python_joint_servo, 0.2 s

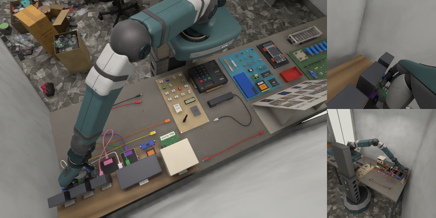R joints 63 70 67 1 26, 416 -651 944, 30 0 -96, 11 -99 4, 1, tips 19 35 107, 18 57 108, 7 46 63. Torso joints 801. Base. Camera 519 -356 1690, -33 18 -93, 40 92 3
arm.servo_j([1.108, 1.216, 1.171, 0.017, 0.451])
arm.gripper.move(0.001)
arm.move_thumb(0.019, 0.035, 0.107)
arm.move_index(0.018, 0.057, 0.108)
arm.move_middle(0.007, 0.046, 0.063)
torso.move(0.801)
base.move(0.000, 0.000, 0.000)

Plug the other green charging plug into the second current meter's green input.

arm.servo_j([1.107, 1.225, 1.138, 0.078, 0.487])
arm.gripper.move(0.000)
arm.move_thumb(0.022, 0.058, 0.091)
arm.move_index(0.024, 0.036, 0.092)
base.move(0.000, 0.000, -0.001)
